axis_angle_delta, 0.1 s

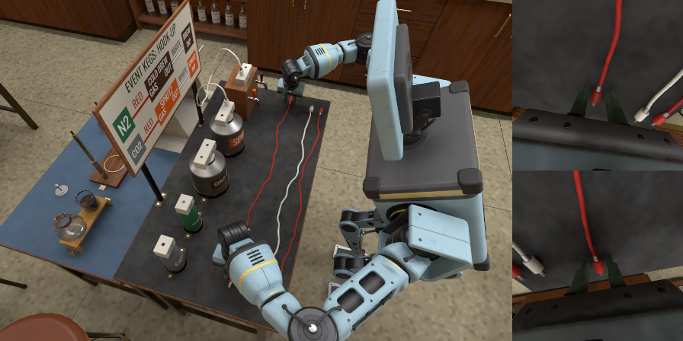R 512 -441 14, -1 -25 -97, 100 -1 -1, 29. L 512 383 14, 0 25 -97, -100 -1 0, 30. Base. Camera 365 616 988, 16 -54 -83, -96 -28 0

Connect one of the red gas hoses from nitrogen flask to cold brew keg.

right position: 0.0 0.0 -0.1; rotation: -0.52 0.81 -0.28 0.1; gripper: 0.0
left position: 0.1 0.1 -0.1; rotation: -0.95 -0.33 0.00 0.5; gripper: 0.0
base: 0.0 0.0 0.0
